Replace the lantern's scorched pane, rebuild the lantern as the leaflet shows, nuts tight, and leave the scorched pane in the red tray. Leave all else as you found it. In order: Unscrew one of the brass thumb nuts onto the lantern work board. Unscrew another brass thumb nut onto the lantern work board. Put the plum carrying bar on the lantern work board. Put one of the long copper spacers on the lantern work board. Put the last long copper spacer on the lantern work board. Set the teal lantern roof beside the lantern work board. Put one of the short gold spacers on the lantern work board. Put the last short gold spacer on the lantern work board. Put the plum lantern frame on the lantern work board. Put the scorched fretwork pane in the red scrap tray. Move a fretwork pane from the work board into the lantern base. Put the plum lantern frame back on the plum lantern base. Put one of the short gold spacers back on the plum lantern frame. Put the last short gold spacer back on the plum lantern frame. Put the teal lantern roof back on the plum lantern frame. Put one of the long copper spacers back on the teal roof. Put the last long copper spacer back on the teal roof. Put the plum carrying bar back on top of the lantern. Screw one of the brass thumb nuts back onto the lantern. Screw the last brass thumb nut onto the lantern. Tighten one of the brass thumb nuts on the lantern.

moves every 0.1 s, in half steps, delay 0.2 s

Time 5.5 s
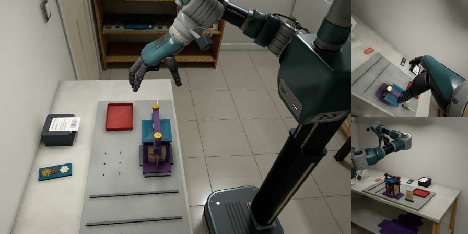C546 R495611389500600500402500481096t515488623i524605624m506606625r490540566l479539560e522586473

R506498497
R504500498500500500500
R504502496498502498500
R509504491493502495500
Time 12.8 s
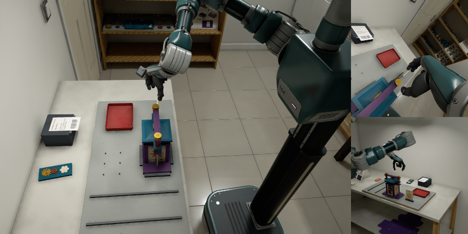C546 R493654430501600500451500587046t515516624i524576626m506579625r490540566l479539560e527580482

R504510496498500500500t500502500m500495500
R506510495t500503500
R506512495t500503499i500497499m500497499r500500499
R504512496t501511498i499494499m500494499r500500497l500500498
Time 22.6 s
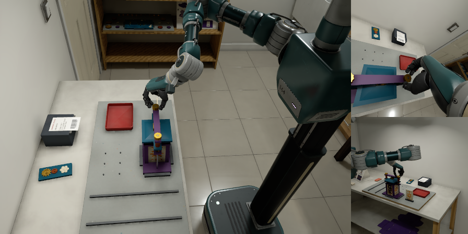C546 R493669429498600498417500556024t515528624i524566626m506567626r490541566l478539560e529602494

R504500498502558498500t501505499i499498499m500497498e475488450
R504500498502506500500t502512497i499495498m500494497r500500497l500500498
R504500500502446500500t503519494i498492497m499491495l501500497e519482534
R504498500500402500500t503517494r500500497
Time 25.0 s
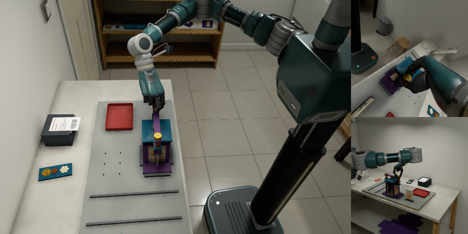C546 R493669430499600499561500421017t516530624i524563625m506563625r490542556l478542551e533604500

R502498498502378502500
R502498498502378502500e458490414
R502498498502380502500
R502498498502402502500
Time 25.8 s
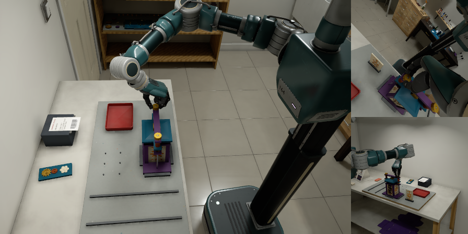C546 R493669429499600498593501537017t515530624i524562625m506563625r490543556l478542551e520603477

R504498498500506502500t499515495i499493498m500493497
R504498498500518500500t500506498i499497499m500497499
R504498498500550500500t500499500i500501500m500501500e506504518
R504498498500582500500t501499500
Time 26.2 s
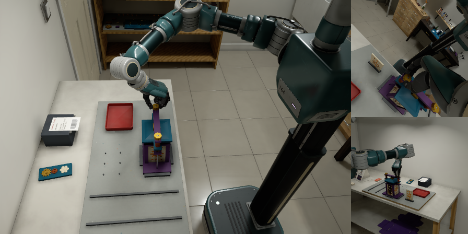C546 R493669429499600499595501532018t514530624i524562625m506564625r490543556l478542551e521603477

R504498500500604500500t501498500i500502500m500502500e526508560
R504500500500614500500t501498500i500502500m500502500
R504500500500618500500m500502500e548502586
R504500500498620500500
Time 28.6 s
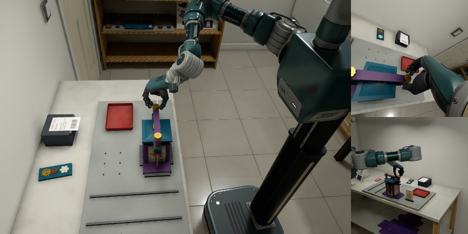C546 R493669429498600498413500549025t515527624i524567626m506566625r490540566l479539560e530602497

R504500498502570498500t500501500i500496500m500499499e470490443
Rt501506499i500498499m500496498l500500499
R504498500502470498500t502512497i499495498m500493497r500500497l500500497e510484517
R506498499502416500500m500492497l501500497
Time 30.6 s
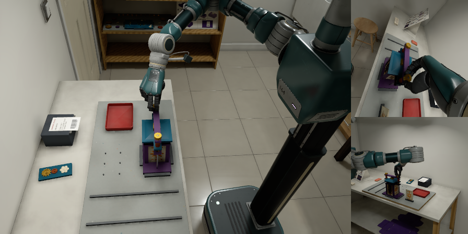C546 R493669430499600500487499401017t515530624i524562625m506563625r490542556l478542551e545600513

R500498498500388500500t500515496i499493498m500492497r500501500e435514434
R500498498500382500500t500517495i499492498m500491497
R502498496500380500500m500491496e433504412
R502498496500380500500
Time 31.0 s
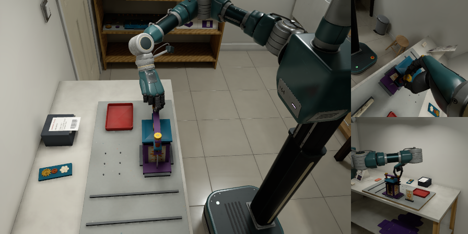C546 R493669430499600499549500413017t515530624i524562625m506563625r490543556l478542551e537604505

R502498498502380502500e445498407
R502498498502380502500
R502498496502380502500e464490421
R502498496502392502500
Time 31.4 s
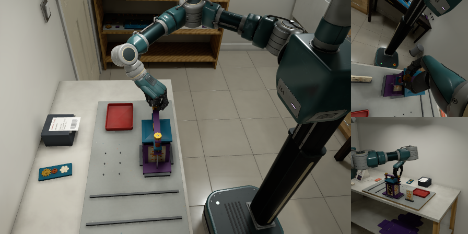C546 R493669429499600498599501488017t516530624i524562625m506563625r490543556l478542551e523604484

R502498496504434502500
hold
R502498500502496502500t498518494i498492497m500492497
hold
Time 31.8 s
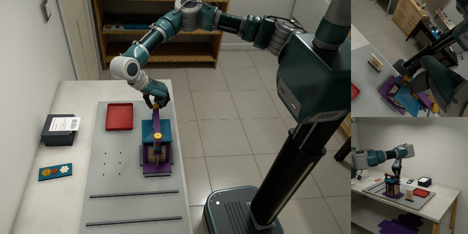C546 R493669429499600499593501537017t516530624i524562625m506563625r490543556l478542551e520603477

hold
R504498496500506502500t499511497i499495499m500495498
R504498498500518502500t500502500i500499500m500499500
R502498498500550500500t501499500i500501500m500501500e508502519
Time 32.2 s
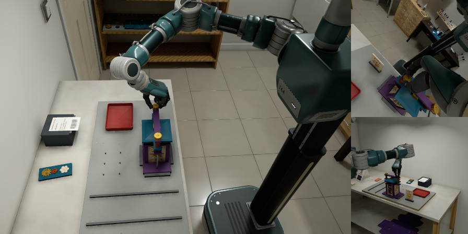C546 R493669429499600499593501536018t515530624i524562625m506563625r490543556l478542551e521603477

R502500498500584500500t501499500i500501500
R502500498500606500500t500498500i500502500m500502500
R504500500500614500500t500498500i500501500e535506573
R504500502500618500500t500498500m500502500
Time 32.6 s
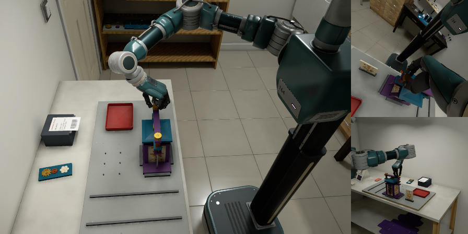C546 R493669429499600499599501487022t516528624i524565626m506565626r490543556l478542551e523604484

R504498500500620500500t500499500i500501500
R504500500498620500500i500502500r500499502l500499501e565498590
R504500500498618500500r500498503l501498503
R504500500498616502500r500497504l500499502
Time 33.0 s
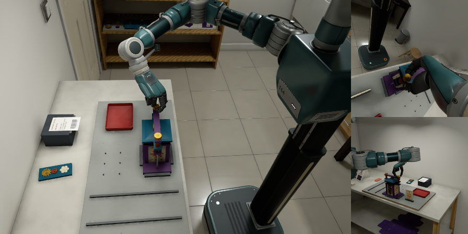C546 R493669429499600500557500418025t516526624i524566626m506567626r490543556l478542551e533604501

R506500497500612502500t499500500r500499506l501499505e562476558
R506498497500598502500r500499505
R504498496500580502500r500500504l500499502e532466523
R504500498500570500500l500500502
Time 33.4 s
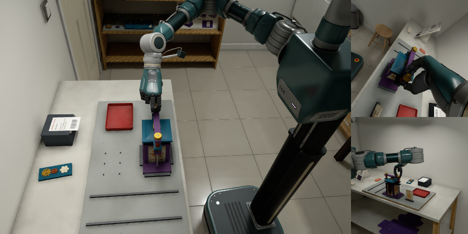C546 R493669430499600500484500401026t515526624i524567626m506567626r490540563l478540556e545599513

R504500498500566500500r500500502e517488512
R504500498498566500500r500500502e515512515
R504500498498566502500l500500501
R502498498500568502500
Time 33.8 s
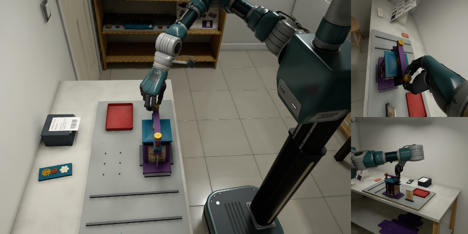C546 R493669429499600499441499419026t515526624i524567626m506567626r490540565l478540558e549597516

R502498496502574500500
R500498496500584500500l501499501
R500498496500592502500
R500498498500604502500
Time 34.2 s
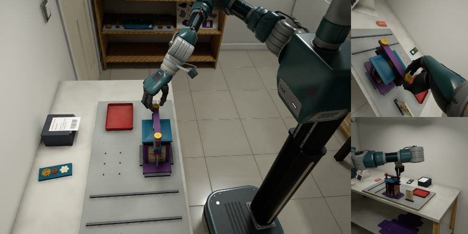C546 R493669429500600499409499458026t515526624i524567626m506567626r490540566l478540559e546599514

R502498496500614500500e426500423
R502498496500618500500
R502498496502618500500t500504500i499495500m500496500e429502406
R502498500502614498500t500506500i499494500m500494500
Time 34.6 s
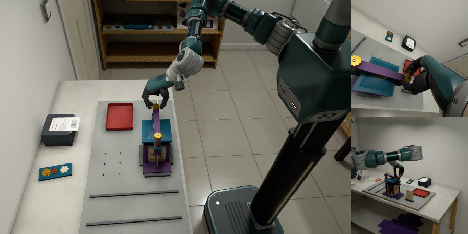C546 R493669429499600498405499532026t515526624i524567626m506567626r490540566l479539559e533600500

R504500500502600498500e457510428
R504500500502568498500t501504499i500498499m500497498
R504498498502526500500t502510497i499495498m500494497r500500498l500500498e490482477
R504498498502464500500t503517495i499492497m500491496r500500497e509468513
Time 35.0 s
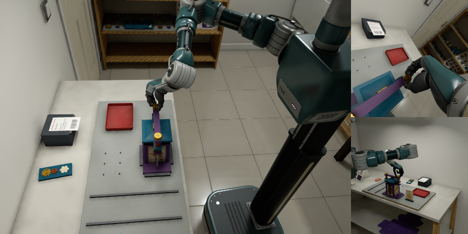C546 R493669429498600499446500584020t514529625i524563626m506565626r490540566l479539559e524602486

R504498498502412500500t503518494i499491497m500490496l501500497
R506498499500386500500t502518494i499490497m500489496r500500497l501501497
R504498500500380500500r500500497
R504500500500380500500r500500497l500500498
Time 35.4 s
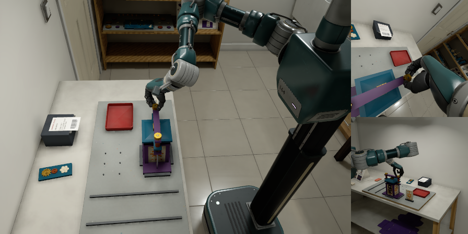C546 R493669429499600499414500551017t516531624i524562625m506564626r490540563l479539556e529597495

R504500498500382500500m499490496r500500497l500500498
R504498498500392502500e571504570
R504500500500400500500r500501497l500501498
R504500500500412500500
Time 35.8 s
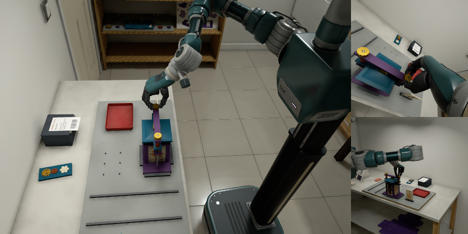C546 R493669429499600500404499474017t516530624i524562625m506563626r490540560l479540554e543599512

R504500500498422500500
R504500500498430500500t500517495r500501498l500501499
R502500500500434500500e502490500
R502500498500434500500
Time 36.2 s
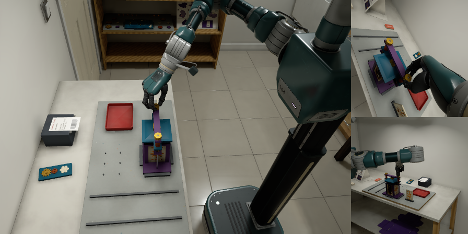C546 R493669429499600499433499426017t516531624i524562625m505563626r490541557l478541552e549598516

R502500498500434500500r500502499l500501499e487506491
R502500498500432500500
R502500498500426500500
R502500498500414500500e461522468
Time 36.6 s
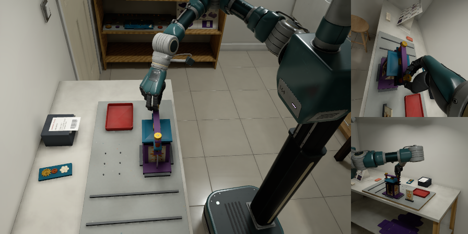C546 R493669429499600500472499404017t515530624i524562625m506563626r490543556l478542551e547598514

R502500498500402500500
R502498498500390500500
R502498498500382500500e432514424
R500498498500380500500
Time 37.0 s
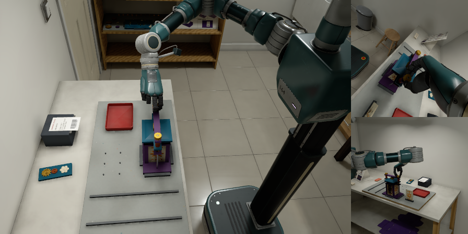C546 R493669430499600499527500404017t515530624i524562625m506563625r490543556l478542551e541601509

R500498498500380502500e435500406
R502498498502380502500
R502498498502380502500e453496412
R502498498504380502500
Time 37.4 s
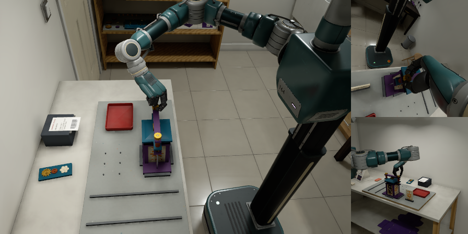C546 R493669429498600498593501464017t516530624i524562625m506563625r490543556l478542551e526603489

R502498498504386502500t500519494m500492496e471488430
R502498496504424502500
hold
hold
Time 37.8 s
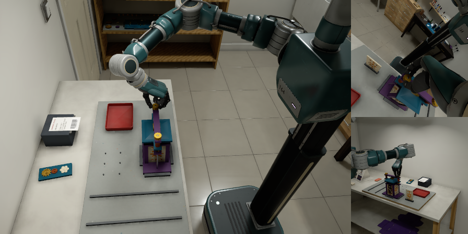C546 R493669429499600498594501535017t516530624i524562625m506563625r490543556l478542551e521601477

hold
Rt499518494i498491497m500492497
R502498498500506500500t500509498i499496499m500496499
R502498498500518500500t501500500i500501500m500499500
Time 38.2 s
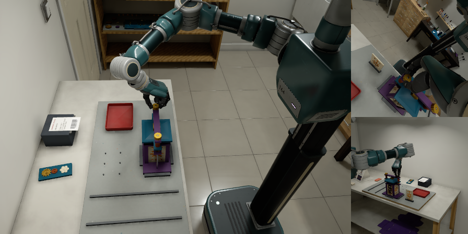C546 R493669429499600499593501537017t515530624i524562625m506563625r490543556l478542551e520601476

R504498498500550502500t500499500m500501500
R504500500500582502500t500498500i500501500m500501499e516510543
R504500502500606500500t500498500i500501500m500502500
R502500502500614500500t501498500i500502500m500503500e537504575
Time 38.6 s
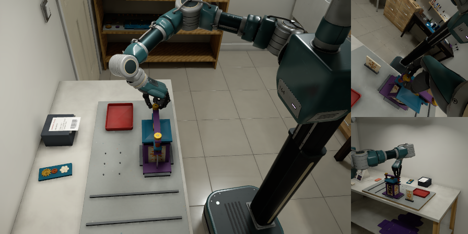C546 R493669429498600499600502506021t515528625i525564626m506564626r490543556l478542551e522603481

R504498500498618500500
R504498500498620500500t500499500i500503500r500499502l500499501e555496587
R506498497498620500500i499502500r500498506l501497503
R504498498498618500500r500498504l500498504
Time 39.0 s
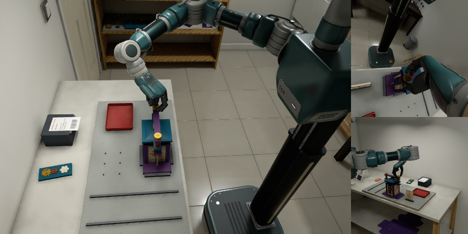C546 R493669429499600500573501432026t516526625i525566626m506567626r490543556l478542551e530603497

R504498498498616502500r500497504l501499506e567486572
R504500500500612502500r500498504l501499504
R504500498500598502500l501499504e546468538
R504500498498580502500l500500502
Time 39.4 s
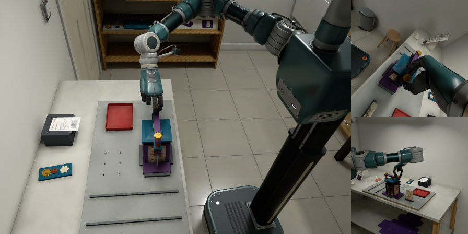C546 R493669430499600500501500400026t516526625i524567626m506567626r491539562l479539557e543600511

R504498498498568502500r500500502
R504500498500564500500r500501501l500500501
R504498496500564500500r500501501e511502509
R504498496500564500500r500501501e507526509
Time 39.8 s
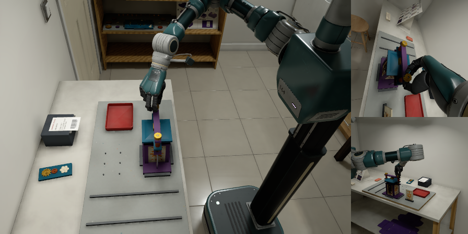C546 R493669430499600499456499410027t516526625i524567626m506567626r491539565l479539559e547596515

R504500498500564500500e503538508
R502500498500570502500
R500498498500582502500
R500496496498590502500
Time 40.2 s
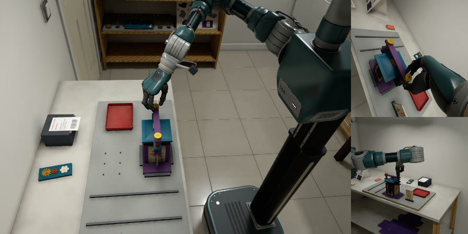C546 R493669430499600500418499443027t516526625i524567626m506568626r491540566l479539559e548600516

R500498496498602500500e445500451
R502500496500612500500
R502498496502618500500e421496411
R502498498502620500500t499503500i500497500m501497500
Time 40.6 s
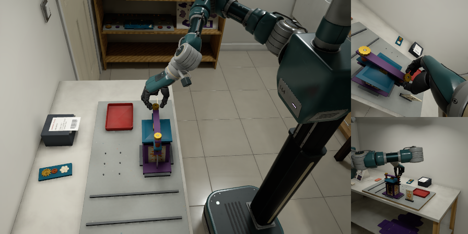C546 R493669429499600498400499508027t516526625i524568626m506568626r491540566l479539559e538600506

R502498500502614500500t499506500i500494500m501495500e439506411
R504500500502604498500i500494500m500494500
R504498498502574498500t500502499i500498499m500498499e468504443
R504500498502538498500t503509497i499497498m499496497r499500499l500500499e485488471
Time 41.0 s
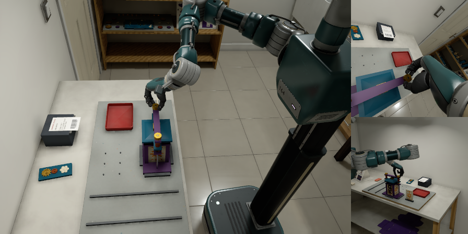C546 R493669429498600498435500576020t514528625i524563626m507564626r491540566l479539559e526602489

R504500500502476500500t503516495i499493497m499493496r500500497l501500497e507472509
R504498500502420500500t504519494i499492497m499491496r500500497
R504498500500388500500t502514496i499493498m500493498r500500497l501501497
R504498500500382500500t501512496i499494498m501494498r500500497l501500497
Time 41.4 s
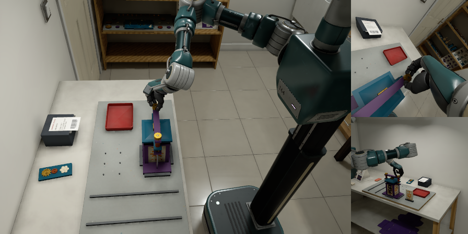C546 R493669429498600499429499570018t516530624i524563625m505564625r490540563l479539557e526598489

R504498500502380500500t500514496i499493498r500500497l500500498
R504500498502380500500t499516495i498492498m500493497r500500497l500500498e579502589
R504500498500388500500i498491498r500500497l500500498
R504500498500398500500m499492497l500501498
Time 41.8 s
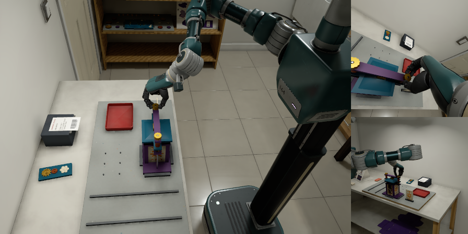C546 R493669429499600500400499496018t517531624i524563625m506564625r491540560l479539554e540599508

R504500500500410500500r500501498l500501498
R504500500498420500500e530492523
R504500500498428500500
R502500500498434500500i499491497r499501499l500501499
